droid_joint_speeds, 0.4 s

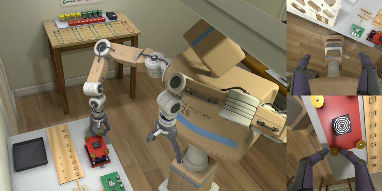R joints 65 85 -107 111 -51 -16 154, 203 -493 915, 0 0 -100, 73 -68 0, 29, tips 0 -23 146, 0 22 147. L joints 129 -12 -95 91 -75 37 -74, 284 -21 1233, 0 0 -100, 0 -100 0, 126, tips 0 75 146, 0 -74 147. Torso joints 664. Base. Camera 925 390 2095, -60 -50 -62, -66 75 5

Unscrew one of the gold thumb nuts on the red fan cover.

[0.00, 0.00, 0.00, 0.00, 0.00, 0.00, -0.13, 0.96, 0.000, 0.026, -0.010, 0.000, -0.041, -0.018, 0.00, 0.00, 0.00, 0.00, 0.00, 0.00, 0.00, 0.00, 0.000, 0.000, 0.000, 0.000, 0.000, 0.000, 0.000, 0.000, 0.000, 0.000]
